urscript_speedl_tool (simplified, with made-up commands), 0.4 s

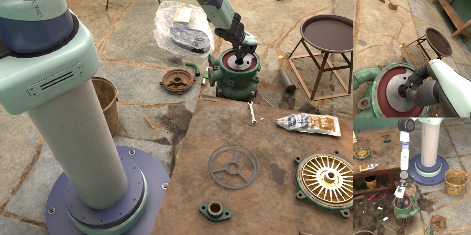R 192 859 1012, -4 100 2, 76 1 65, 0, tips 15 40 123, 24 56 126, 6 52 123, -10 41 58, -22 41 53. Camera 1187, -5 77 64, 100 6 0

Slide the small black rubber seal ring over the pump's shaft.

speedl(in_tool([-0.002, 0.008, -0.019, -0.09, -0.04, 0.01]), a=5)
rq_move(255)
set_thumb([-0.001, -0.006, 0.003])
set_index([0.000, 0.000, 0.000])
set_middle([0.000, 0.003, 0.000])
set_ring([-0.001, 0.002, -0.002])
set_little([-0.001, -0.002, 0.001])
